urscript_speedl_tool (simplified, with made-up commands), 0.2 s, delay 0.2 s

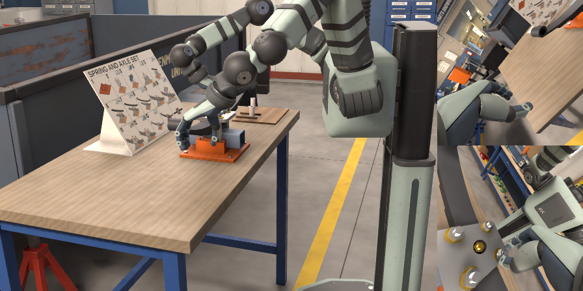R -11 441 1536, 4 100 1, 100 -4 0, 7, tips 14 25 105, 13 52 105, 5 38 53, -8 36 47. L -50 390 1096, 0 100 1, 94 0 -34, 40, tips 37 -22 103, 17 -75 105, 6 -75 107, -11 -74 102. Base. Camera 1388, -1 34 94, 100 3 0

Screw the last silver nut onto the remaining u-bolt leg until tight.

right: speedl(in_tool([0.001, -0.004, 0.005, 0.01, -0.11, 2.08]), a=5)
right: rq_move(255)
right: set_thumb([0.000, 0.000, 0.000])
right: set_index([0.002, -0.005, -0.003])
right: set_middle([0.000, 0.000, 0.000])
right: set_ring([0.000, 0.000, 0.000])
left: speedl(in_tool([0.005, -0.002, -0.002, 0.00, 0.00, 0.00]), a=5)
left: rq_move(129)
left: set_thumb([0.000, 0.000, 0.000])
left: set_index([0.000, 0.000, 0.000])
left: set_middle([0.000, 0.000, 0.000])
left: set_ring([0.000, 0.000, 0.000])
set_base([0.000, 0.000, 0.00])
